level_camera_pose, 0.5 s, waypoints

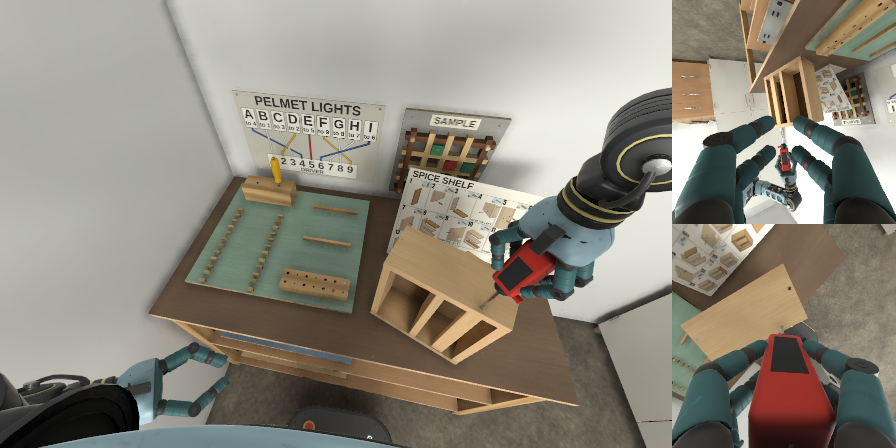R 275 357 192, 1 100 -2, 50 -3 -87, 33, tips 20 -23 129, 19 27 130, -19 24 130, -19 -25 131. L -198 513 84, 86 41 31, -26 -18 95, 18, tips 19 17 131, 19 -17 131, -19 -17 131, -19 16 131. Base. Head 8 52. Camera 806, 0 79 62, 100 0 0
R569589298501600498550497413033t500500500i500500500m500500500r500500500 L451628271586541531474482595018t500500500i500500500m500500500r500500500 B500500500 E500500

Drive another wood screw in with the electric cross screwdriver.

R569591298501600497548497413018t499538478i500445458m500448459r500554456 L451628271586541531474483595018
